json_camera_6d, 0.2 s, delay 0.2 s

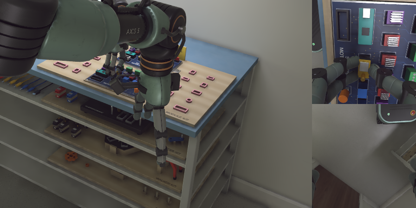R -9 59 842, -7 83 55, -27 -55 79, 126, tips 0 -75 146, 12 74 147, -12 74 147. L -143 -111 1508, -10 86 51, 49 -41 77, 10, tips 0 14 145, 12 -13 147, -12 -14 146. Base. Camera 1584, 6 -83 -55
{"right": {"position": [-0.009, 0.059, 0.842], "rotation": [-0.962, 0.094, -0.257, -0.265, -0.550, 0.792], "gripper": 0.126, "thumb": [0.000, -0.075, 0.146], "index": [0.012, 0.074, 0.147], "middle": [-0.012, 0.074, 0.147]}, "left": {"position": [-0.143, -0.111, 1.508], "rotation": [-0.867, -0.323, 0.379, 0.489, -0.406, 0.772], "gripper": 0.010, "thumb": [0.000, 0.014, 0.145], "index": [0.012, -0.013, 0.147], "middle": [-0.012, -0.014, 0.146]}, "base": [0.000, 0.000, 0.000]}

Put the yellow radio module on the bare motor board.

{"right": {"position": [-0.009, 0.059, 0.842], "rotation": [-0.962, 0.093, -0.257, -0.265, -0.550, 0.792], "gripper": 0.126, "thumb": [0.000, -0.075, 0.146], "index": [0.012, 0.074, 0.147], "middle": [-0.012, 0.074, 0.147]}, "left": {"position": [-0.142, -0.108, 1.509], "rotation": [-0.888, -0.301, 0.348, 0.452, -0.426, 0.784], "gripper": 0.000, "thumb": [0.000, -0.005, 0.137], "index": [0.012, 0.004, 0.139], "middle": [-0.012, 0.001, 0.139]}, "base": [0.000, 0.000, 0.000]}
